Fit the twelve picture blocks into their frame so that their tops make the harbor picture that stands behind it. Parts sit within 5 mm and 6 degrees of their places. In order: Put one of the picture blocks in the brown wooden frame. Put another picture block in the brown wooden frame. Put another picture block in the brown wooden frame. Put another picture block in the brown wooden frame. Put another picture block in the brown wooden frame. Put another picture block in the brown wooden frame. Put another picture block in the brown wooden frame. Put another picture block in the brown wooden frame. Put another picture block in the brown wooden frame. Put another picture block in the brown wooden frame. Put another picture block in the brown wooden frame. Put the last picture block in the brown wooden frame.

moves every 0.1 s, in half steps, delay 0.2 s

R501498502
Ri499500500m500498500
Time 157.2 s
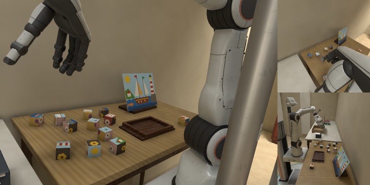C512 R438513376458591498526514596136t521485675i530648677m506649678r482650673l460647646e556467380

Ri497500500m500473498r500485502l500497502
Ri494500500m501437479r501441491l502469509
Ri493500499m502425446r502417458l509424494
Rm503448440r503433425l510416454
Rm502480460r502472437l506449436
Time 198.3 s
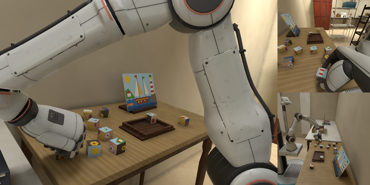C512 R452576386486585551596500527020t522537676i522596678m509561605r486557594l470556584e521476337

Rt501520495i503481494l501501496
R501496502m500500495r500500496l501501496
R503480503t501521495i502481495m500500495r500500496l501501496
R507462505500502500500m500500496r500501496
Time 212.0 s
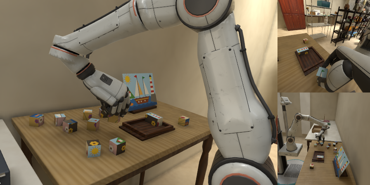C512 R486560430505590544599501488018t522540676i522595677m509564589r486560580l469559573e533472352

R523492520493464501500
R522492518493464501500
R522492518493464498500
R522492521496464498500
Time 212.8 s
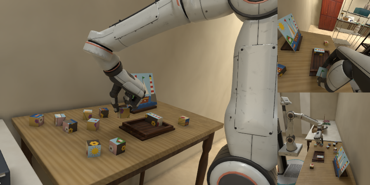C512 R493558438486594532592500539018t522540676i522595677m509564589r486560580l469559573e551468343

R522496521499462498500
R522496521500464500500
R523498520500464500500
R523498520502464499500
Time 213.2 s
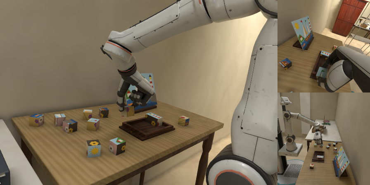C512 R497558442479595525577501564018t522540676i522595677m509564589r486560580l469559573e560467336

R522498521503464500500
R520498522503462503500
R522500521503462503500
R522502521503464503500
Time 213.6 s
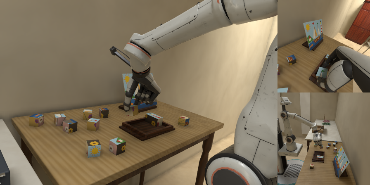C512 R501558447472595517553501585018t522540676i522595677m509564589r486560580l469559573e567468328

R521502519502468506500
R521502519502470506500
R518500519504472505500
R515500516504474505500
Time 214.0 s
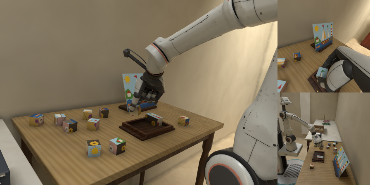C512 R505558450466594510532501595018t522540676i522595677m509564589r486560580l469559573e567468324

R514502514501476504500
R514502514501480504500
R514502514502480506500
R514502514502478506500
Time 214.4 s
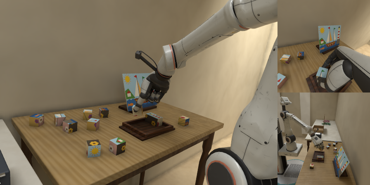C512 R508559453462593504512501599018t522540676i522595677m509564589r486560580l469559573e564468324

R514502514499476506500
R514502514499476506500
R514502517501474507500
R515504519499470508500
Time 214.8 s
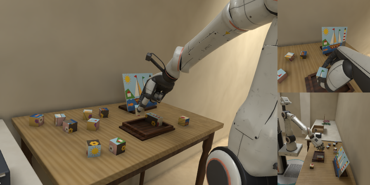C512 R510559456459591497495501600018t522540676i522595677m509564589r486560580l469559573e562467328

R516504520498466510500
R518504522498464510500
R519504523499464511500
R520506522496464511500
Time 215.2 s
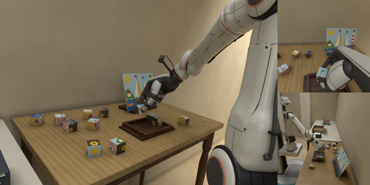C512 R514560460455588485469501595018t522540676i522595677m509564589r486560580l469559573e560467344

R520504522495464509500
R518504522495464509500
R513504520495468509500
R514504517493472508500
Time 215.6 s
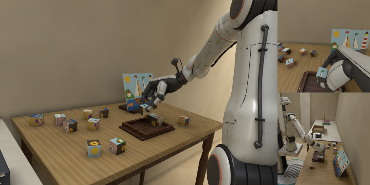C512 R518561464455584470445500583018t522540676i522595677m509564589r486560580l469559573e562471363

R510502512495480507500
R505500506495488504500
hold
hold
